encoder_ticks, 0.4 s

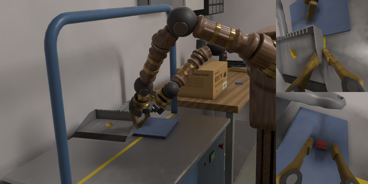R joints 92 -12 45 59 -121 -41 97, 634 74 42, 69 9 -72, 13 -99 0, 53. L joints 124 27 11 96 14 -12 -111, 552 252 94, 35 -35 -87, -93 -25 -28, 3. Torso joints 367. Camera -117 1375 581, 49 -83 -26, -87 -50 -5
3096,1907,2561,2724,669,1581,3152,53,3459,2350,2175,3146,2206,1908,781,3,367

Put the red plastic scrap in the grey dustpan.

3080,1900,2555,2694,672,1596,3139,53,3461,2354,2177,3151,2204,1917,778,0,367
